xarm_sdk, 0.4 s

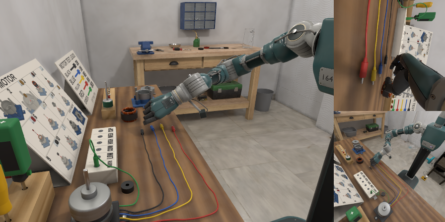R 588 -321 853, 42 -63 -65, 83 56 -1, 15, tips 17 26 106, 17 68 108, 6 44 74, -10 40 66, -22 39 59. Base. Camera 773 449 1222, -29 -88 -38, -95 32 -1
arm.set_servo_cartesian([587.8, -320.7, 853.0, -179.1, 49.5, 125.0])
arm.set_gripper_position(131)
arm.move_thumb(17.2, 26.2, 106.3)
arm.move_index(17.4, 68.5, 108.2)
arm.move_middle(6.3, 43.6, 74.0)
arm.move_ring(-9.9, 40.2, 66.1)
arm.move_little(-21.5, 38.8, 59.4)
base.move(0.0, 0.0, 0.0)

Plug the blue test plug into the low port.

arm.set_servo_cartesian([587.1, -321.9, 826.0, -179.1, 49.5, 125.0])
arm.move_middle(6.3, 43.2, 73.7)
arm.move_ring(-10.0, 40.2, 65.5)
arm.move_little(-21.3, 38.8, 59.5)
